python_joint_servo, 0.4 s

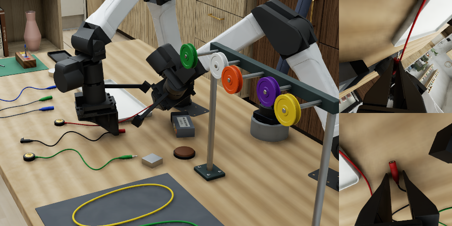R joints 6 16 112 55 88 30, 326 -244 13, -6 3 -100, 41 91 0, 26. L joints 69 35 94 7 49 -92, 184 -251 44, -43 -72 -55, 22 -68 70, 8. Camera 1036 866 645, -57 -71 -41, -78 62 1
right.servo_j([0.107, 0.280, 1.959, 0.960, 1.537, 0.526])
right.gripper.move(0.026)
left.servo_j([1.211, 0.612, 1.646, 0.131, 0.862, -1.613])
left.gripper.move(0.008)

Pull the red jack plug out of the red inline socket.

right.servo_j([0.012, 0.282, 1.852, 1.068, 1.505, 0.382])
left.servo_j([1.215, 0.648, 1.513, 0.248, 0.948, -1.253])
left.gripper.move(0.000)
